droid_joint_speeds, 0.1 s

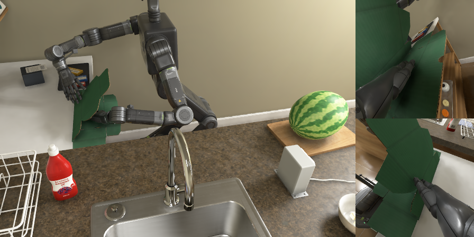R joints 82 1 -78 56 102 -89 -30, 451 69 906, -36 -30 -89, -8 95 -29, 31, tips 59 103 74, 27 145 96, 4 153 102, -17 145 98, -39 121 88. L joints -15 37 19 115 84 -68 -55, 351 300 798, 20 -23 -95, -58 75 -30, 30, tips 55 -104 75, 27 -143 97, 4 -154 101, -18 -144 98, -40 -123 85. Torso joints 269. Base. Camera 277 1567 1740, -20 -78 -59, -97 24 2

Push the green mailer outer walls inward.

[0.00, 0.00, 0.00, 0.00, 0.00, 0.00, 0.00, 0.70, 0.000, 0.000, 0.000, 0.005, -0.012, 0.012, 0.000, 0.000, 0.000, 0.000, 0.000, 0.000, 0.000, 0.000, 0.000, 0.00, 0.00, 0.00, 0.00, 0.00, 0.00, 0.00, 0.84, 0.000, 0.000, 0.000, 0.000, 0.000, 0.000, 0.000, 0.000, 0.000, 0.000, 0.000, 0.000, 0.000, 0.000, 0.000, 0.000, 0.000, 0.000, 0.00]
